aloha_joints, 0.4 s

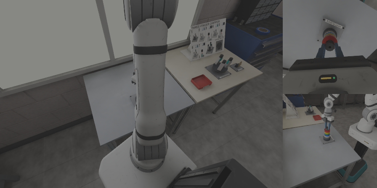R joints 35 17 131 0 31 134, 373 -217 153, 0 0 -100, -20 98 0, 30. Torso joints 532. Camera -20 103 755, 46 -38 -80, -64 -77 0
[0.605, 0.305, 2.289, -0.004, 0.547, 2.338, 0.27, 0.532]

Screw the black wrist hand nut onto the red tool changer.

[0.604, 0.310, 2.286, -0.001, 0.546, 2.907, 0.15, 0.532]
